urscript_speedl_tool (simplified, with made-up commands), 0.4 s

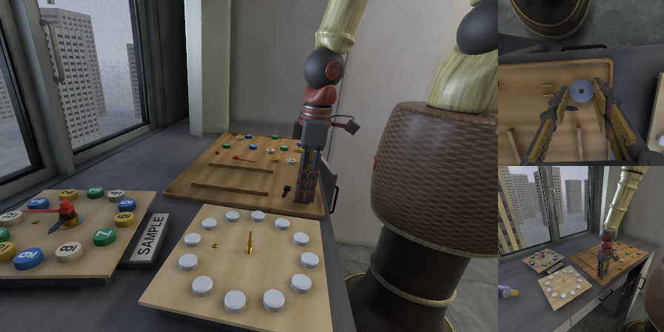R 154 287 549, 0 100 0, -19 0 -98, 39. Base. Camera 334, 2 39 92, 100 -5 0

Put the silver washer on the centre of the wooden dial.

speedl(in_tool([-0.055, 0.154, -0.100, 0.00, 0.02, -0.09]), a=5)
rq_move(254)
set_base([0.000, 0.000, 0.000])
